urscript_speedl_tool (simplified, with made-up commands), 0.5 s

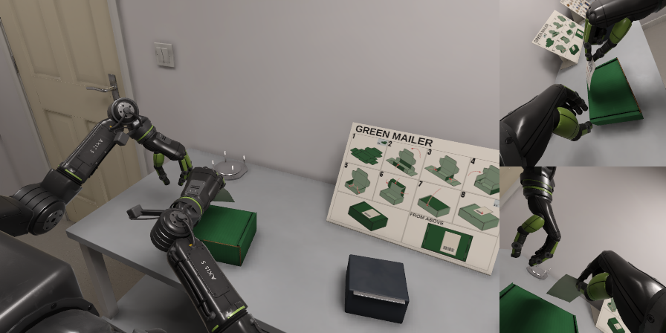R -105 477 724, 22 64 73, 18 -77 62, 0, tips 15 43 123, 17 53 125, 7 45 62, -10 43 56, -22 41 51. L -214 509 812, 0 100 0, -100 0 -3, 22, tips 15 -28 124, 21 -65 125, 4 -65 125, -12 -66 122, -27 -68 110. Base. Camera 1488, -1 50 87, 100 1 0

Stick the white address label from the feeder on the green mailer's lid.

right: speedl(in_tool([-0.002, -0.001, 0.001, 0.00, 0.00, 0.00]), a=5)
right: rq_move(255)
right: set_thumb([0.000, 0.000, 0.000])
right: set_index([0.000, 0.000, 0.000])
right: set_middle([0.000, 0.000, 0.000])
right: set_ring([0.000, 0.000, 0.000])
right: set_little([0.000, 0.000, 0.000])
left: speedl(in_tool([0.002, -0.002, -0.001, 0.00, 0.00, 0.00]), a=5)
left: rq_move(197)
left: set_thumb([0.000, 0.000, 0.000])
left: set_index([0.000, 0.000, 0.000])
left: set_middle([0.000, 0.000, 0.000])
left: set_ring([0.000, 0.000, 0.000])
left: set_little([0.000, 0.000, 0.000])
set_base([0.000, 0.000, 0.000])
